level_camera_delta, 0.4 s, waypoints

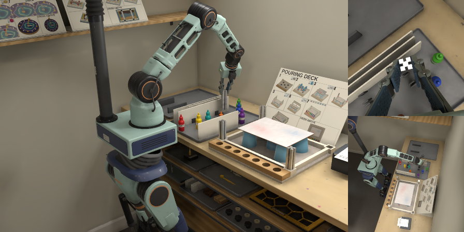R 240 638 1949, -11 86 49, 97 0 23, 23. Base. Camera 1647, -1 37 93, 100 4 0

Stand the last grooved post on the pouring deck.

R529430446500511499488 B500500500
